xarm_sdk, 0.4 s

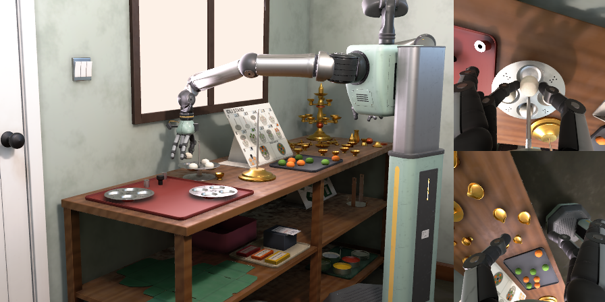R 486 -384 201, 0 0 -100, -100 0 0, 64, tips 0 -42 145, 23 99 132, 0 40 147, -23 99 132. L 595 600 99, -1 -1 -100, 47 -88 1, 29, tips 0 24 145, 23 -87 141, 0 -23 146, -23 -87 140. Base. Camera -1433 1884 532, 79 -58 -17, -59 -81 0
right.set_servo_cartesian([486.3, -384.3, 201.0, 179.8, 0.0, -89.9])
right.set_gripper_position(432)
right.move_thumb(0.0, -41.8, 145.1)
right.move_index(23.0, 99.5, 131.9)
right.move_middle(0.0, 40.0, 146.8)
right.move_ring(-23.0, 99.5, 131.9)
left.set_servo_cartesian([594.6, 599.7, 98.6, 179.6, 0.6, 28.1])
left.set_gripper_position(199)
left.move_thumb(0.0, 24.4, 144.8)
left.move_index(23.0, -86.9, 140.7)
left.move_middle(0.0, -22.8, 146.4)
left.move_ring(-23.0, -87.0, 140.0)
base.move(0.0, 0.0, 0.0)

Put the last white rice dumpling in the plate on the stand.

right.set_servo_cartesian([485.9, -384.8, 200.5, 179.7, 0.0, -89.9])
right.set_gripper_position(439)
right.move_thumb(0.0, -42.6, 145.1)
right.move_index(23.0, 103.4, 128.0)
right.move_middle(0.0, 40.7, 147.1)
right.move_ring(-23.0, 103.4, 128.0)
left.set_servo_cartesian([595.6, 598.6, 74.6, 179.3, 0.1, 27.6])
left.set_gripper_position(100)
left.move_thumb(0.0, 20.0, 143.9)
left.move_index(23.0, -87.4, 139.9)
left.move_middle(0.0, -16.9, 144.9)
left.move_ring(-23.0, -86.6, 140.2)
